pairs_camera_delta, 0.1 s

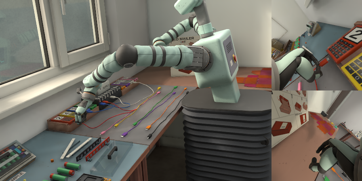R 269 -152 1982, 12 88 46, 97 0 -26, 9, tips 15 24 90, 14 55 91, 6 36 62. L -253 157 1368, -2 94 34, 35 -31 88, 0, tips 13 -30 91, 16 -41 92, 5 -38 53. Base. Camera 573, -8 -95 -30

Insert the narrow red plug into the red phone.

R: position x=+0 y=+0 z=+0 thumb thumb_x=+0 thumb_y=+0 thumb_z=+0 index index_x=-1 index_y=+1 index_z=+0 middle middle_x=+0 middle_y=+0 middle_z=+0 | L: position x=-2 y=+0 z=+1 rotation rx=-1.9 ry=-1.6 rz=-1.0 thumb thumb_x=+3 thumb_y=-16 thumb_z=-9 index index_x=+3 index_y=+15 index_z=-13 middle middle_x=+0 middle_y=+0 middle_z=+1 | base forward=+0 left=+0 turn_left=+0.0
